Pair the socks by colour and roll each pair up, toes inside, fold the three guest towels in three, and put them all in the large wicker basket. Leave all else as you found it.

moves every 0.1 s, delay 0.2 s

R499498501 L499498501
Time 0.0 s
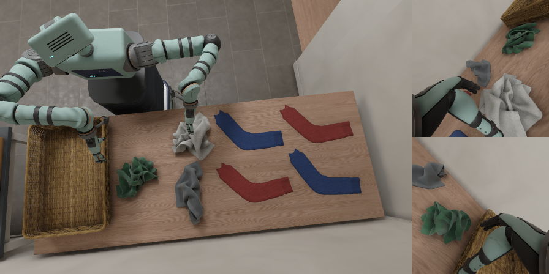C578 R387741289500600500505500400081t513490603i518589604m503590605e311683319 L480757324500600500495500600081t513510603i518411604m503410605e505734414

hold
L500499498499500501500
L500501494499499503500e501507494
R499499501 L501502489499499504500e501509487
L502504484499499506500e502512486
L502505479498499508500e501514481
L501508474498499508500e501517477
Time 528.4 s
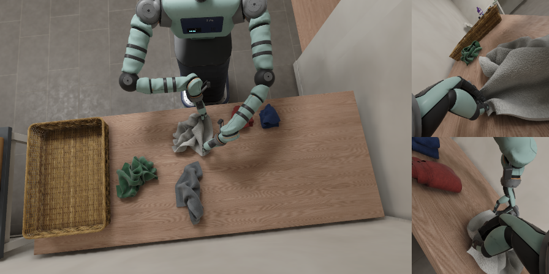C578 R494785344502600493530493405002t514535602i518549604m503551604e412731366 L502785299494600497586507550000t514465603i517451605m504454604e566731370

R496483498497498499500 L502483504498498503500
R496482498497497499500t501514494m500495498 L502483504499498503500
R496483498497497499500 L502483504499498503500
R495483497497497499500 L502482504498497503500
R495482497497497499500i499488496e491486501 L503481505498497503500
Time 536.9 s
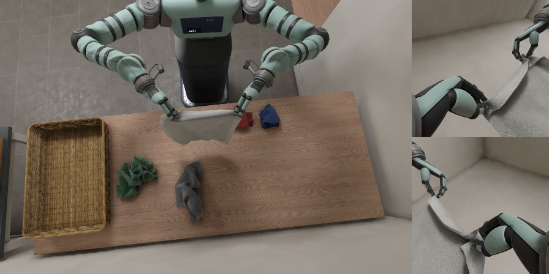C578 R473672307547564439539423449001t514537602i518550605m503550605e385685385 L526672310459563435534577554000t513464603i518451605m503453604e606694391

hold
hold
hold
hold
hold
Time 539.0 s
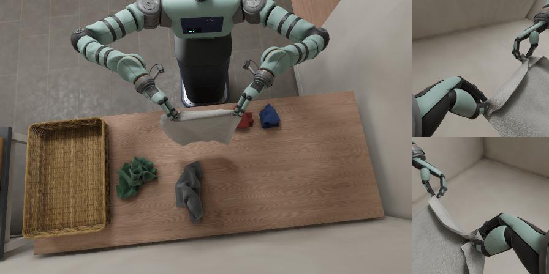C578 R474672307547564439539423450001t514537602i518550605m503550605e387685384 L527672310459564434534577553000t513464603i518451605m503453604e608694390

B520537503
B525544504
B528550505
B529554505
B530555505
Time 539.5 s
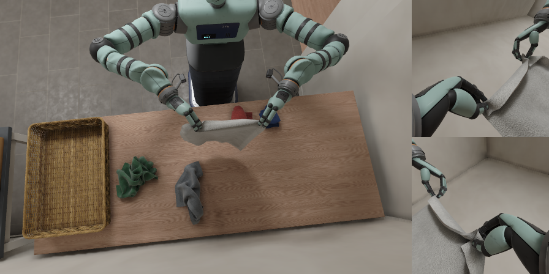C578 R500672295548564440540423450001t514537602i518550605m503550605e410685371 L552672299460564434533577554000t513464603i518451605m503453604e631694381

B531556506
B530554506
B528550505
B525545504
B521538504
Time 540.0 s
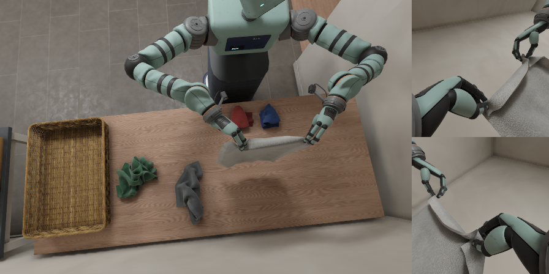C578 R535672281549564441541423451001t514537602i518550605m503550605e443685355 L587673285461563433532577555000t513464603i518451605m503453604e663694369

B516529503
B511520502
B506510501
hold
hold
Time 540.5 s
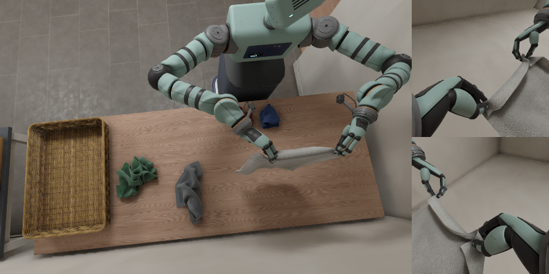C578 R551672274550564442542423451001t514537602i518550605m503550605e458685348 L604672279462563433531577555000t513464603i518451605m503453604e679694364

hold
hold
hold
hold
hold
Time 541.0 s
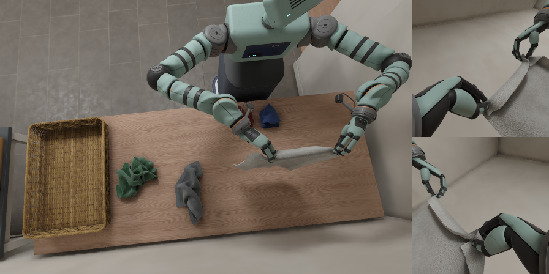C578 R550672274550564442542423451001t514537602i518550605m503550605e458685347 L603672280462563433532577555000t513464603i518451605m503453604e679694364

hold
hold
hold
hold
hold
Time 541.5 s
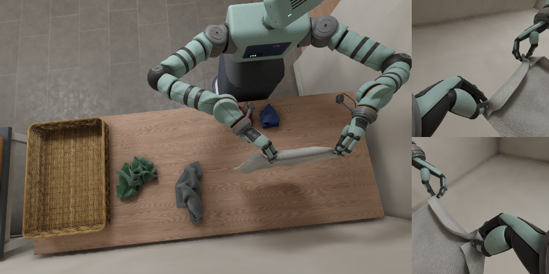C578 R550672274550564442541423451001t514537602i518550605m503550605e458685347 L603672280462563433532577555000t513464603i518451605m503453604e679694364

hold
hold
hold
hold
hold
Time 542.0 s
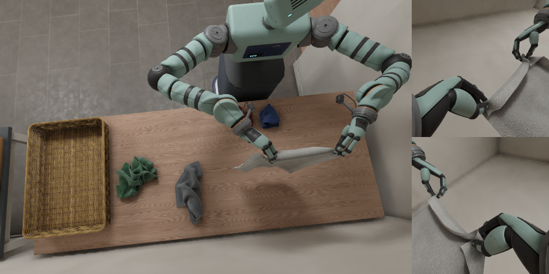C578 R550672274550564442542423451001t514537602i518550605m503550605e458685347 L603672280462563433532577555000t513464603i518451605m503453604e679694364

hold
hold
hold
hold
hold
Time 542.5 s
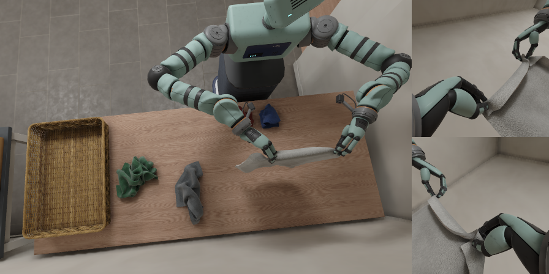C578 R550672274550564442542423451001t514537602i518550605m503550605e458685347 L603672280462563433532577555000t513464603i518451605m503453604e679694364

hold
hold
hold
hold
hold
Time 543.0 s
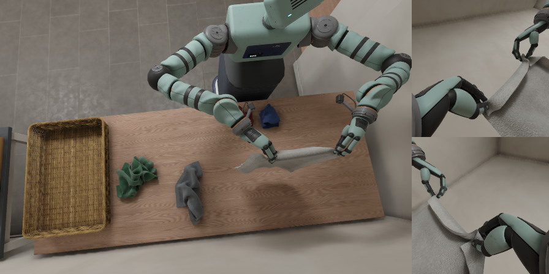C578 R550672274550564442542423451001t514537602i518550605m503550605e458685347 L603672280462563433532577555000t513464603i518451605m503453604e679694364

hold
hold
hold
hold
hold
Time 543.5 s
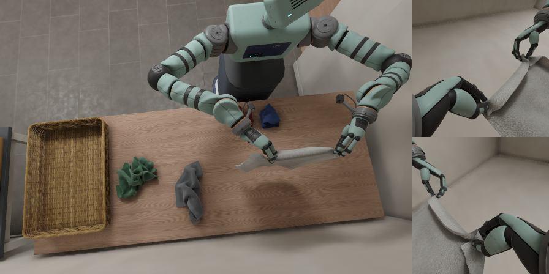C578 R550672274550564442542423451001t514537602i518550605m503550605e458685347 L603672280462563433532577555000t513464603i518451605m503453604e679694364

hold
hold
hold
hold
hold
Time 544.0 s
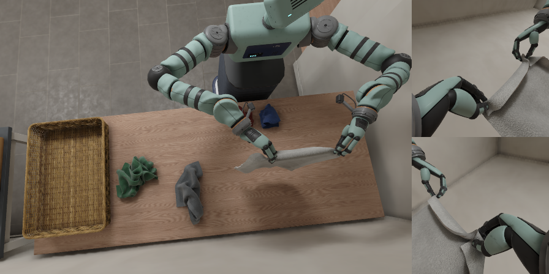C578 R550672274550564442542423451001t514537602i518550605m503550605e458685347 L603672280462563433532577555000t513464603i518451605m503453604e679694364

hold
hold
hold
hold
hold
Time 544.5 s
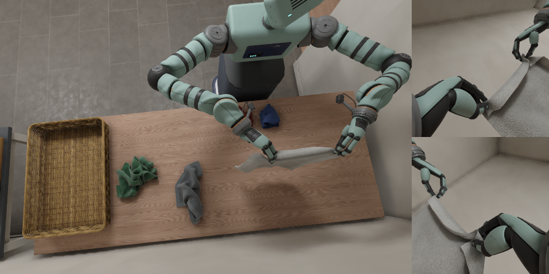C578 R550672274550564442542423451001t514537602i518550605m503550605e458685347 L603672280462563433532577555000t513464603i518451605m503453604e679694364

hold
hold
R501499495499500499500 L500499495499499500500
R501499488 L501499488498499501500
R501500481498499499500 L501500482498499502500
R502501477497499498500 L502500477497498502500
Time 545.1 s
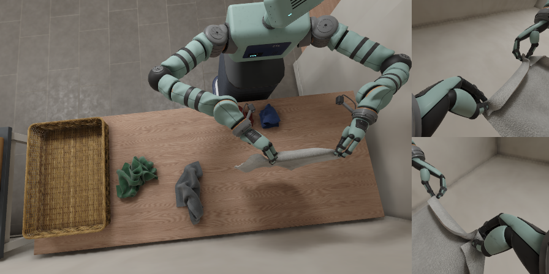C578 R550672271550563441541423452001t514537602i518550605m503550605e460686346 L603672277462562432531578554000t513464603i518451605m503453604e678695362

R502501475497499497500 L502501475497497501500
R502501476496499497500 L502502476497497502500
R502501478496499498500 L502502478497497502500
R502501478497498498500 L502502479497497501500
R502502479498498498500 L502502480497498501500
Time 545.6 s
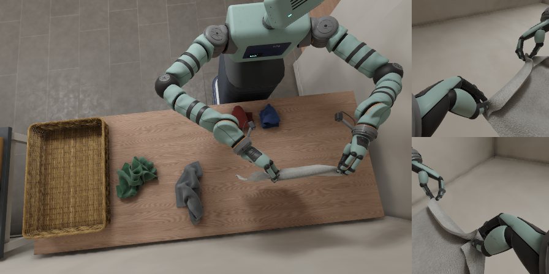C578 R552674257555558439539418457001t514537602i518550605m503550605e466689340 L604674263463558427526582552000t513464603i518451605m503453604e672699356

R502502480498499498500 L502502480497498501500
R502503481497499498500e516513487 L502503481497497501500
R501503482497499498500 L502503482497497502500
R501504482498499498500 L502504482497498502500
R502504482498499498500 L501504483498498501500
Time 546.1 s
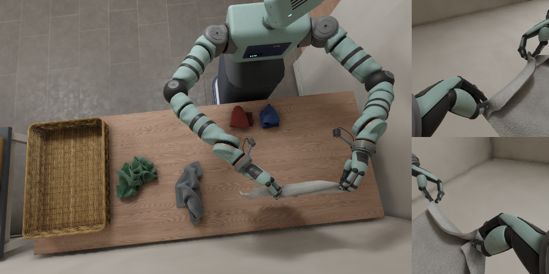C578 R553676245559553439537415462001t514537602i518550605m503550605e474693334 L606676251465553423522585549000t513464603i518451605m503453604e666703350

R502505483497499499500 L501505483498498501500
R501506483497499499500 L502505483497498501500
R501508483498498498500 L502507483497498501500
R502508484498498498500 L501508484498498501500
R502509486498499499500 L501509486498498500500
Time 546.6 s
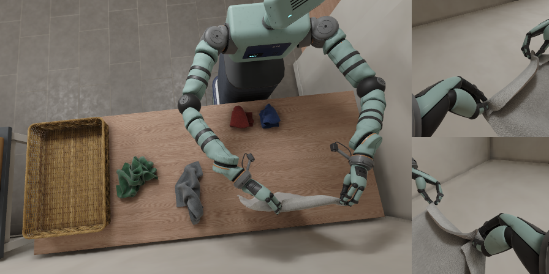C578 R554680234563549440535413466001t514537602i518550605m503550605e487706327 L607680240467549420519587546000t513464603i518451605m503453604e659705346

R501509488499499499500 L502509488498498500500
R501509492499499499500 L501508492499498501500
R501509496499499499500 L500508496499498501500
R500509500499499500500 L499509499
R500509503 L499510502500499500500
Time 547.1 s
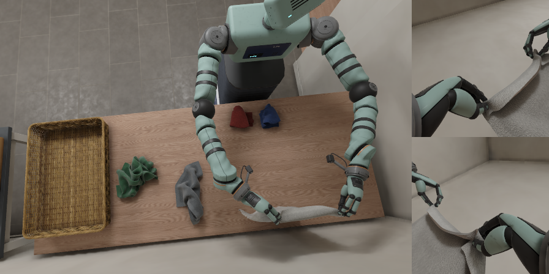C578 R555686227566547441534412468001t514537602i518550605m503550605e498710325 L608686232469547417516588544000t513464603i518451605m503453604e653709343

R499509506500500501500 L498510506501498499500
R498509509501499501500 L498510509
R498510511501499501500 L498510511501499500500
R499510513501499501500 L499511512502499500500
R499511513502499502500 L499511512502499499500
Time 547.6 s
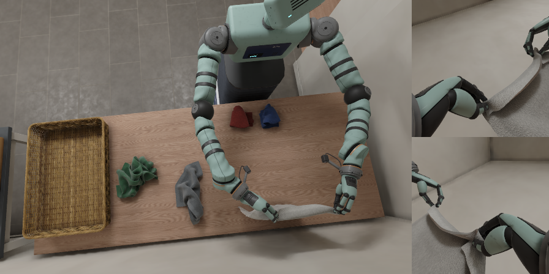C578 R555692229566548442536412468001t514537602i518550605m503550604e495715326 L607692235472549417516587546000t513464603i518451605m503453604e654717343

R499511514502499502500 L498511513502499499500
R499512514501498502500e487506504 L498512513502500499500
R499512514502499502500e488505504 L498512513502500499500
R499511514502499502500e489506504 L498512513503499499500
R499512514502499502500e489505504 L498513513503499499500
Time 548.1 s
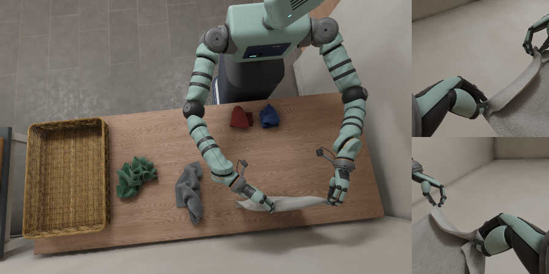C578 R554700235565553445540415466001t515537602i518550605m503550604e485719329 L606700241474552419517585550000t513464603i518451605m503453604e657725346

R499513514502499502500 L498513514503500499500
R499513515502499503500 L499513515503500499500
R499513516502499503500 L499513515504500499500
R499512516502499503500 L499513515504499499500
R499512517503499504500 L499514516504499499500
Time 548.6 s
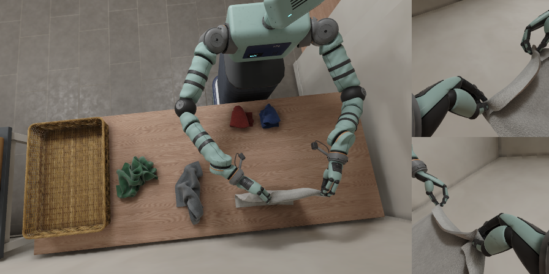C578 R553708243563558448544418463001t515537602i518550605m503550604e476721332 L605708248475558422518581555000t513464603i518451605m503453604e661731350

R499513517503499504500 L498513517504500499500e508505506
R499513518503500504500 L498514517504500498500
R499513518503500504500 L498514517505500498500
R499513518503499504500 L498514518505500499500
R499514518504499504500 L498514518505500499500
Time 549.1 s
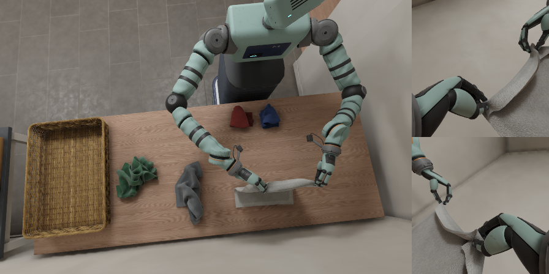C578 R552717251559565451550424459001t515537602i518550605m503550604e467717336 L605717257478565427519576562000t513464603i518451605m503453604e665736354

R499514519504499504500e491486505 L499514517505499498500
R500514519503499504500 L499514517505499498500
R500514519503500504500 L498514518505500499500
R499514519504500505500e494488505 L498514518506500498500
R500514519504499505500 L499514517506500498500
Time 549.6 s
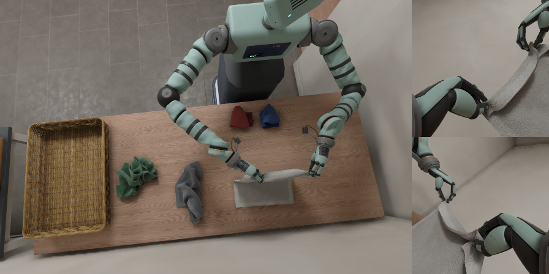C578 R551726261554572456556430455001t515537602i518550605m503550604e461707340 L604726266480572433520570569000t513464603i518451605m503453604e668740358

R500514519504499504500i499487495 L498515516505500499500
R500514518504500504500 L498514516505500499500
R500514517504500505500 L498514516506499498500
R500514517503499505500 L499514516506499498500
R500514517503499504500 L499514516506500498500
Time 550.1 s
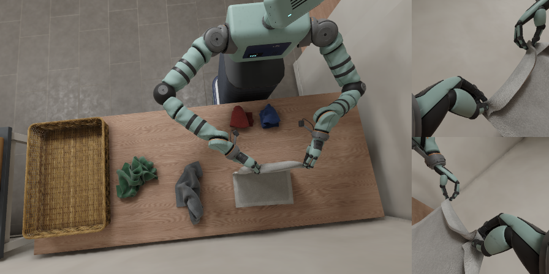C578 R550735270548579462562439451001t515536602i518550605m503550604e457711343 L603735275483579441522561576000t513464603i518451605m503453604e670743362

R500514517504499504500 L499514516506500498500t502485493
R500514517504499505500 L498514515506499498500
R500514517504500505500 L498514515506499498500
R500515516504500505500 L499514515506500499500
R500514516504499506500 L499514516506500498500
